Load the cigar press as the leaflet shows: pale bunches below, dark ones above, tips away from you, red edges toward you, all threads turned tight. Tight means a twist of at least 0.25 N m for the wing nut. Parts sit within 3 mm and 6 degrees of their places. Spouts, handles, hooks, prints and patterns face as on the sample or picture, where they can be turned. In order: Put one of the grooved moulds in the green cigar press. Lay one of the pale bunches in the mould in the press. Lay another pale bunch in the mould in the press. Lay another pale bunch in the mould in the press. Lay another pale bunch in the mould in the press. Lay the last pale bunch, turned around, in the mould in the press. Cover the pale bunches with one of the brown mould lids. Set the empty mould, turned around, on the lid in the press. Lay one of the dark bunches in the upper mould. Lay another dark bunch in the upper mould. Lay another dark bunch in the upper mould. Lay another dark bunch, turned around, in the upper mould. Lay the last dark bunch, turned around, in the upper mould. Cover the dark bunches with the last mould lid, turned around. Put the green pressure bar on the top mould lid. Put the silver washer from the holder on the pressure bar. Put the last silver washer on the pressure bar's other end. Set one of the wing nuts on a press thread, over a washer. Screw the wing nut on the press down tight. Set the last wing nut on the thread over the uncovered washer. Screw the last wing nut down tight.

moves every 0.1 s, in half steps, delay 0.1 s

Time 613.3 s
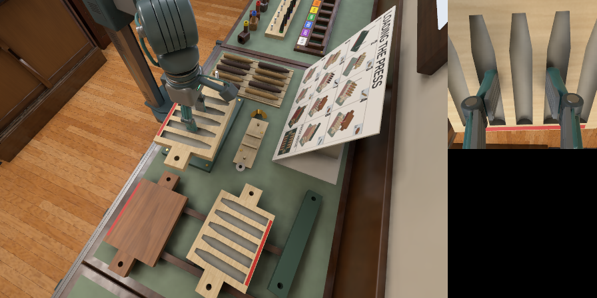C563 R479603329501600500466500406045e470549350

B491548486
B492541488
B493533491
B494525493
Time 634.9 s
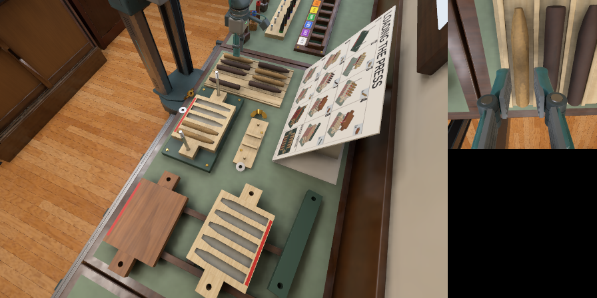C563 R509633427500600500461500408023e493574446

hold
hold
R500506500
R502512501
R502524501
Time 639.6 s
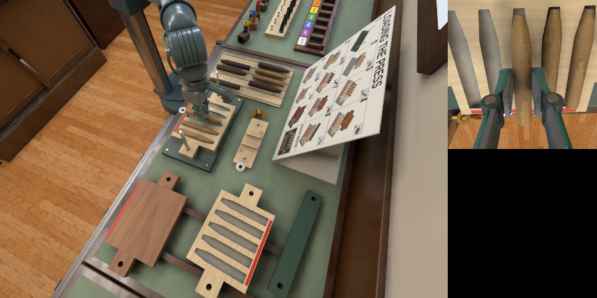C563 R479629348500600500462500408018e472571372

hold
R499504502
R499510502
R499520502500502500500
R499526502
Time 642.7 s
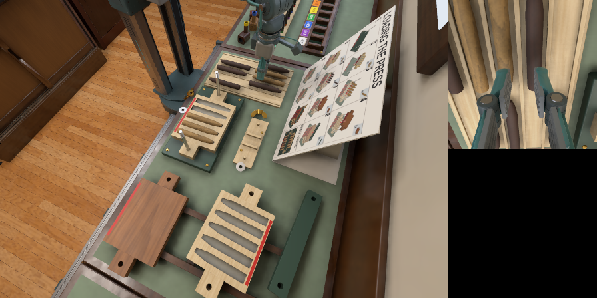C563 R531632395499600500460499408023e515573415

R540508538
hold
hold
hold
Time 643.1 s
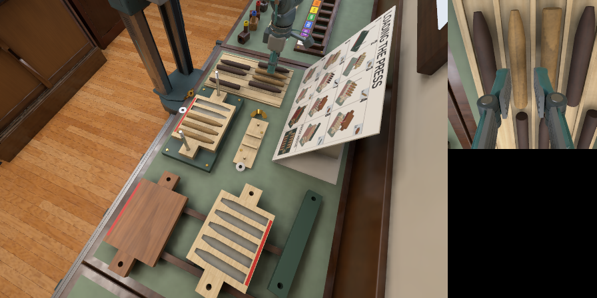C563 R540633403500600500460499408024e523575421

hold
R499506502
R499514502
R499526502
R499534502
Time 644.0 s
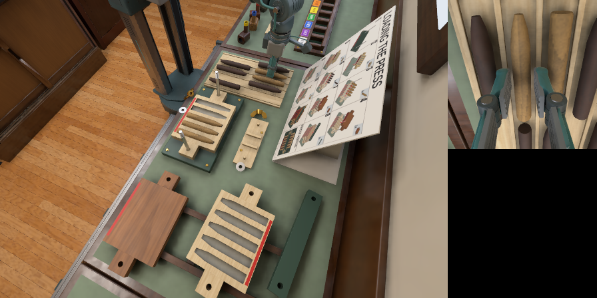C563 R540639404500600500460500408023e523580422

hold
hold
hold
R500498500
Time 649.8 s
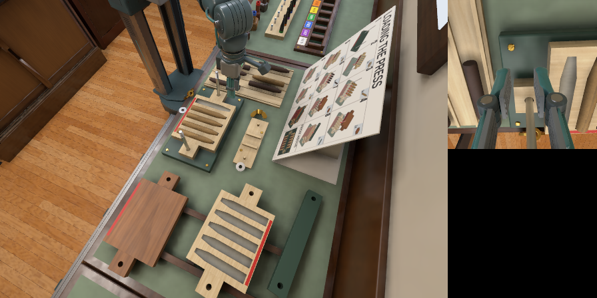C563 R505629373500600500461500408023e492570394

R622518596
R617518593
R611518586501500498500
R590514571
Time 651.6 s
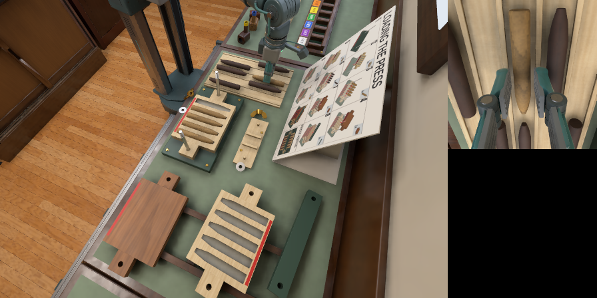C563 R536638396501600500461500408023e519579415

R500510500500500500493
hold
hold
hold
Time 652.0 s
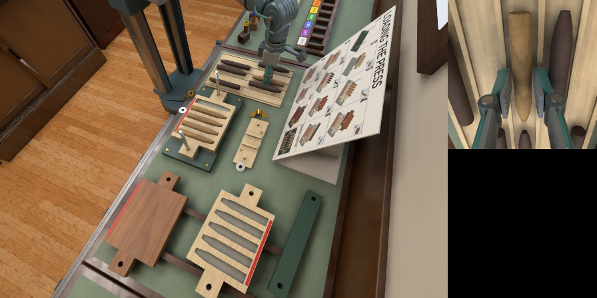C563 R536640396501600500461500408019e519581415

R500498500
R500490500500504500500
R500476500500510500500
R498444499500528500500
R495414496500552500500
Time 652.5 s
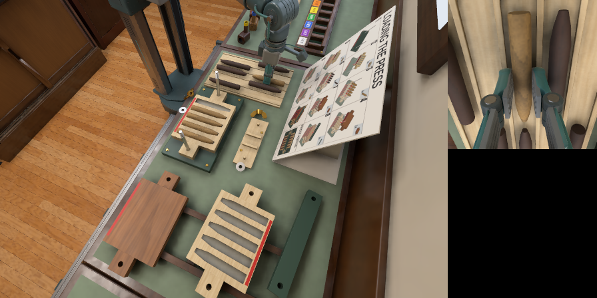C563 R536639396501600500459500409018e519580415

R483390488500582500500
R467378479500608500500
R443388463500622500500
R422404450503626499500
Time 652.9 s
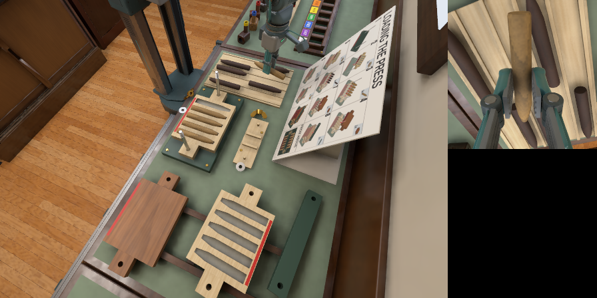C563 R534624394501600500430500429018e517567414

R401422435503628499500
R385434425502628501500
R375442418502630501500
R371448416501630503500
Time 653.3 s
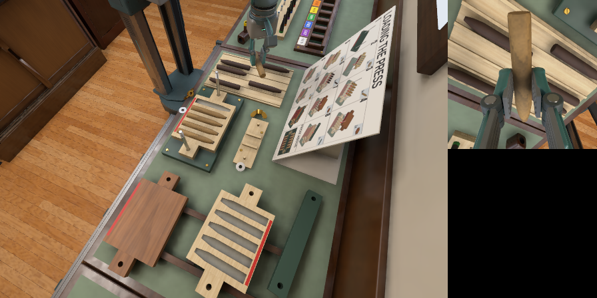C563 R520610386501600500401501489018e505555406

R373454417500630500500
R378466421499630502500
R391486429499632502500
R406512438501632503500
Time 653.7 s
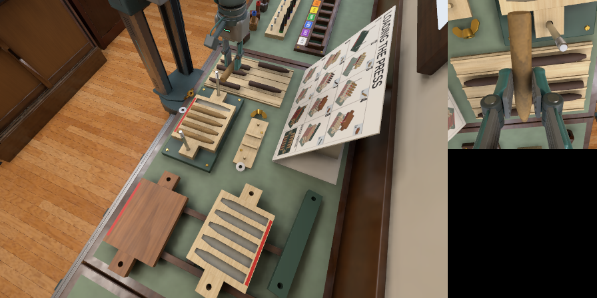C563 R500603373501600500417501555018e489549395

R429550454502632501500
R448582466502630501500
R469610479500628500500
R483624488499620502500
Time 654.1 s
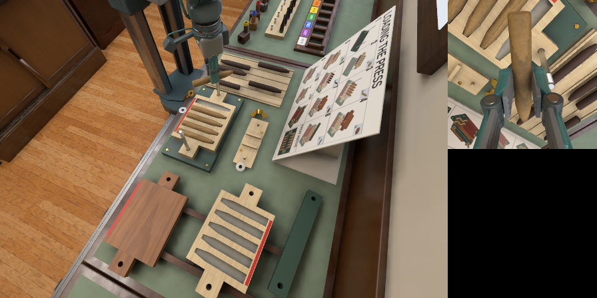C563 R488608365501600500473500596018e478553388

R493612496499600502500
R496588499499574502500
R500554500500546500500
hold
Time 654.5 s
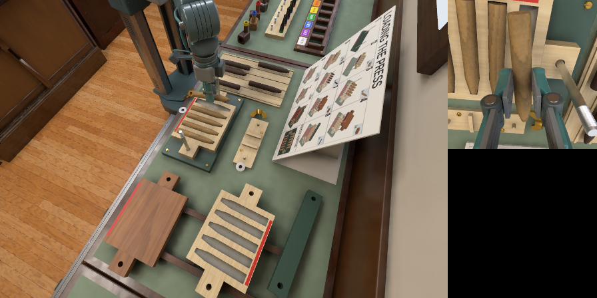C563 R485625363500600500529500596018e477568387

hold
hold
hold
hold
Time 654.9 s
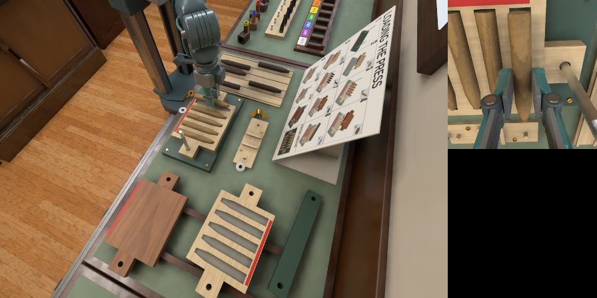C563 R485629363501600500539499592018e477571387

R500504500
R500510500
R500518500
R500524500499500502500
R500524500
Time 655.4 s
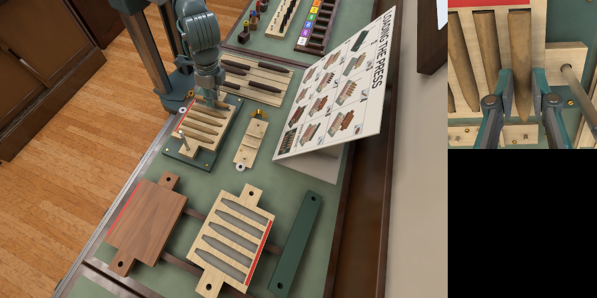C563 R485630363501600500539499592018e477572387

R500520500
hold
R500506500500500500505
hold
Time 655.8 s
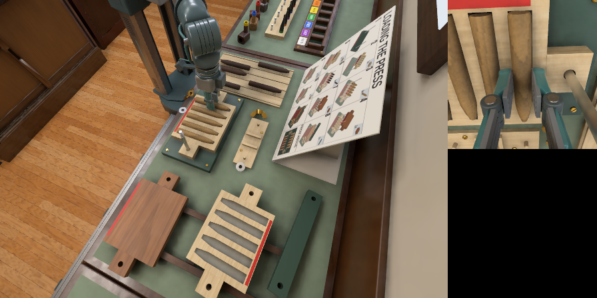C563 R485633363500600500539500592018e477575387

hold
hold
hold
R500490500501498498500
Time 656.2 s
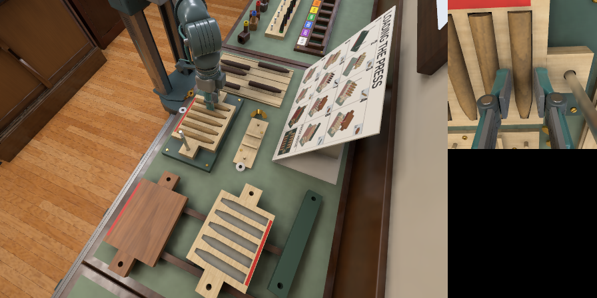C563 R485633363500600500539500592023e477575387

R499478497499494496500
R490458486494484487500
R480446472488472479500
R462446450483460469500
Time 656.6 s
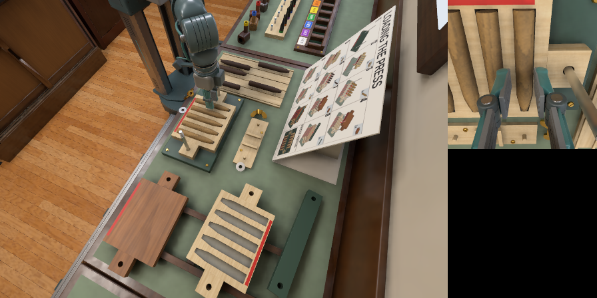C563 R485630362503600499535500594023e476573387

R445458430478452464500
R429478408472448462500
R417494393468446462500
R409504384464446463500
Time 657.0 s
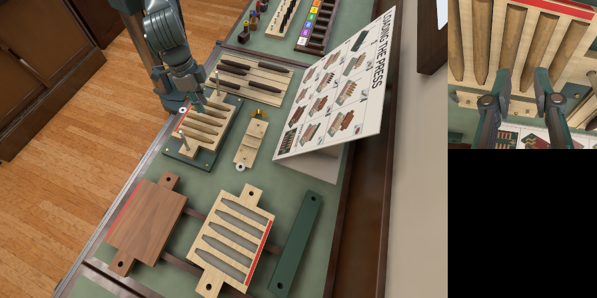C563 R476624351523597491511507599023e461568383

R404510381461448464500
R403512378457448465500
R401512376452450466500
R400510375450452467500
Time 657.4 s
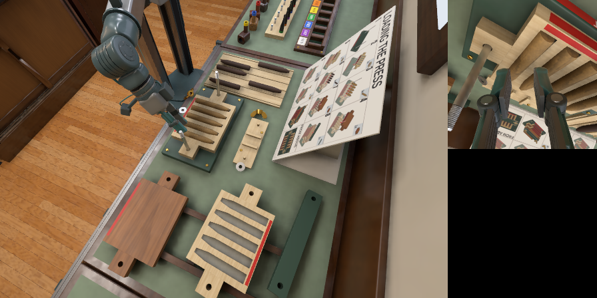C563 R462625333545587481486528595023e438573371

R400512375448454466511
R400510375443456469500
R399512377440458470500
R401512378438462471500
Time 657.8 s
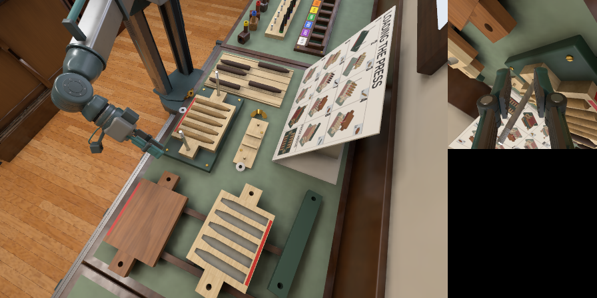C563 R446627314565571473472556578026e414582356

R400512379438466471500
R405516383435470473500
R411522391435472475500
R423536408434476477500
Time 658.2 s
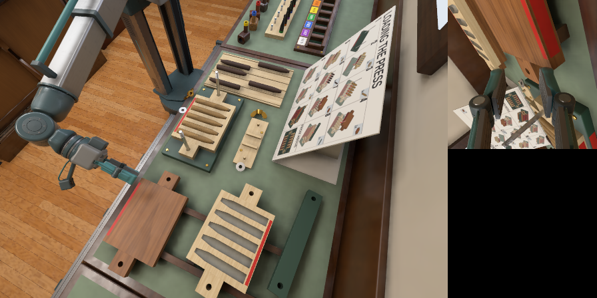C563 R431629295580549466470582549035e393595341

R437546423438480478500
R455552445447486481500
R470546463459490485500
R485532482473494491500
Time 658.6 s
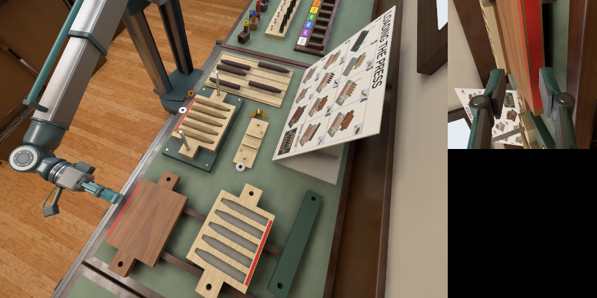C563 R421636284588528463477596517035e378612329

R494518492
R499508497494500498500
hold
hold
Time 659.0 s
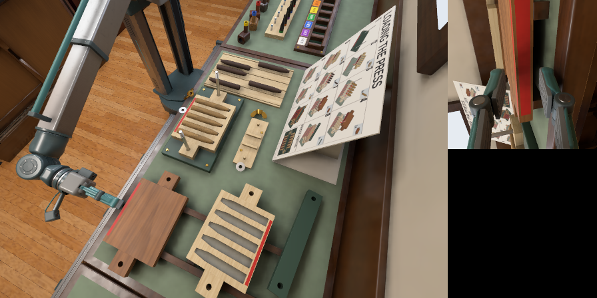C563 R420639282590522462479597508035e375619327

hold
R503500499
R506502496
R513504494502500501500
R520506492
R525506489
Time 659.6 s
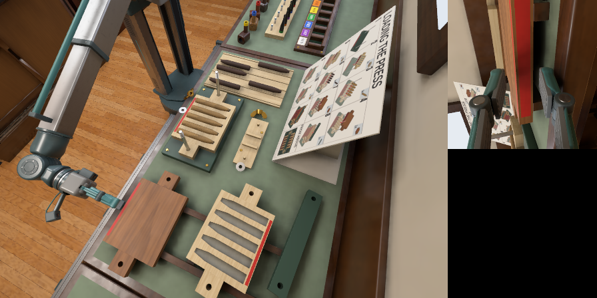C563 R421639282590522462479597508034e376620327

R527504488
R527502488
R524502491
R520500492
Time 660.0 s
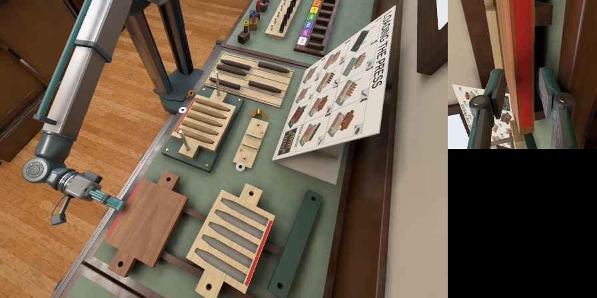C563 R425640280590523462479597509034e379620325

R514500494
R508498496499500497500
R503494499497500495500
R500488500495500490500
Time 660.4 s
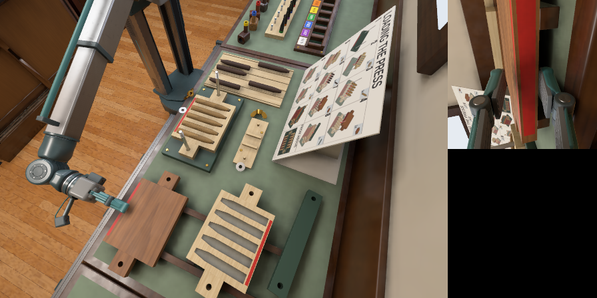C563 R427640279590522462479597509035e382620324

R497484501494500486500
R497482501494500486500
R497484501495500488500
hold
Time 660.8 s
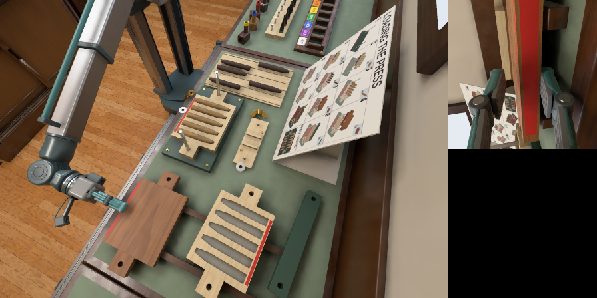C563 R427638279591516462485599506035e381622324

hold
hold
hold
R500500500501500498465
hold
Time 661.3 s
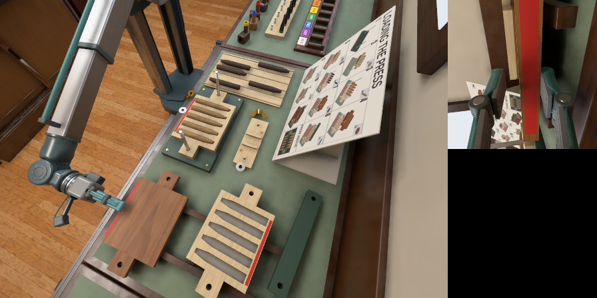C563 R427636279591513462488599505035e381623324

hold
R500498500500500500500
hold
hold
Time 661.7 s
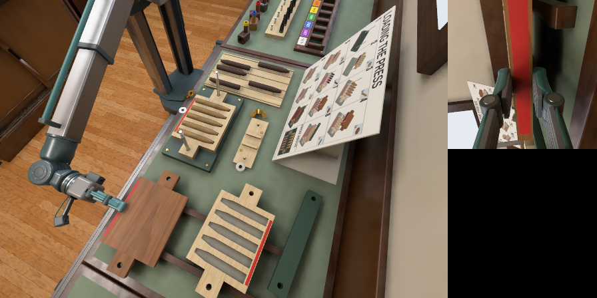C563 R427636279592512462489599505020e380623324

hold
R500500500
R500494500
R500486500
R500464500
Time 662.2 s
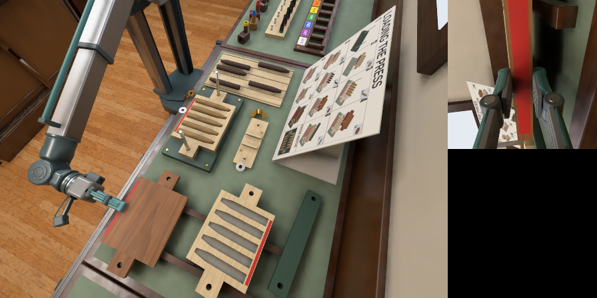C563 R427636279591513462489599505019e380623324

R500436500499500497500
R501408503
R503388505497500495500
R506386514498500493500
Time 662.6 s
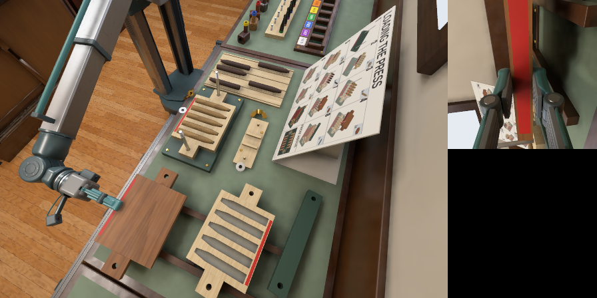C563 R427629279591513462488599505019e381615324

R511390525496500492500
R518408542
R525426559496500492500
R534448578
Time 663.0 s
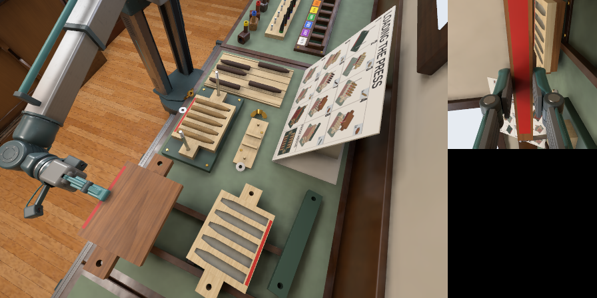C563 R428612282592510461490599504019e382602328

R541466593
R546480605497500495500
R552488613497500495500
R552494620498500493500
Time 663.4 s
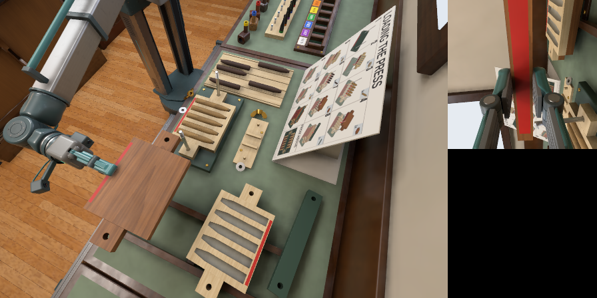C563 R434605295592508461493600503019e387597341

R553496622498500493500
R552498624
R552498624497498495500
R554498625497498495500
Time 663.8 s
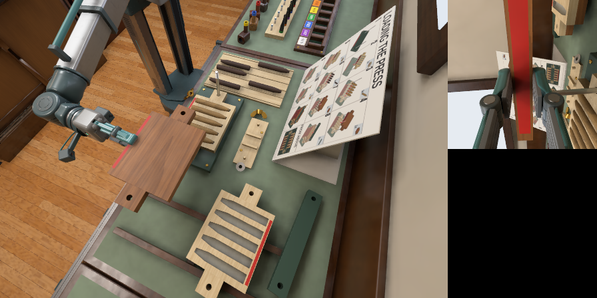C563 R442605313592505461495600503019e395597360

R555498623497498495500
R554498620498500493500
R550498617
R548502612497500495500
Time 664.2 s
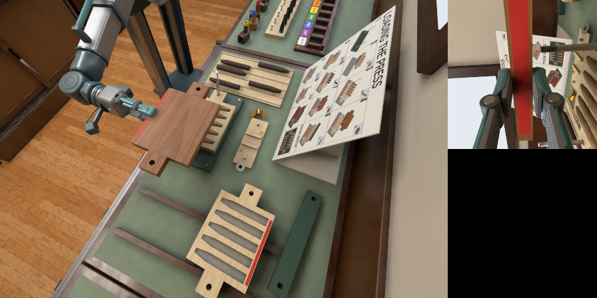C563 R451605332592503461497600502019e403598379

R546504605
R541508589497498495500
R532512571
R520512549
